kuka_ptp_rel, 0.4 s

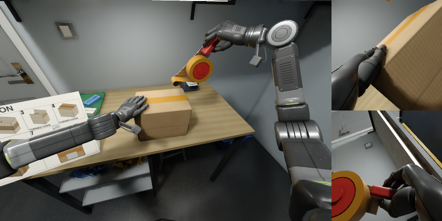R joints 65 49 -11 87 88 -64 -51, 594 -336 423, 77 18 -62, 30 74 60, 13, tips 16 32 124, 22 63 125, 4 58 124, -12 53 120, -25 60 109. L joints 79 33 -88 107 23 -47 66, 548 -8 137, 38 -24 -89, -76 47 -45, 29, tips 54 -104 74, 27 -143 98, 5 -153 102, -18 -144 98, -40 -123 85. Torso joints 283. Base. Head -15 38. Camera 98 -22 562, 73 -20 -66, -25 -97 1

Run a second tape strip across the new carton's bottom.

R: PTP_REL {A1 -4.72, A2 2.70, A3 0.16, A4 -2.95, A5 -2.72, A6 5.12, A7 11.20}
R: GRIP(0.5)
R: SET_thumb({thumb_x -1.5, thumb_y 0.0, thumb_z -0.8})
R: SET_index({index_x -0.2, index_y 1.6, index_z 1.0})
R: SET_ring({ring_x -0.1, ring_y 3.3, ring_z 1.3})
R: SET_little({little_x -0.1, little_y 1.0, little_z 0.1})
L: PTP_REL {A1 5.29, A2 2.39, A3 1.68, A4 5.80, A5 5.53, A6 -5.13, A7 0.08}
L: GRIP(26.4)
L: SET_thumb({thumb_x -2.0, thumb_y -1.5, thumb_z -0.5})
L: SET_index({index_x 0.1, index_y -2.3, index_z -2.1})
L: SET_middle({middle_x -1.4, middle_y -2.8, middle_z -3.8})
L: SET_ring({ring_x 0.2, ring_y -3.3, ring_z -3.3})
SET_torso({t1 -4.4})
SET_base({forward -0.1, left 0.0, turn_left -0.04})
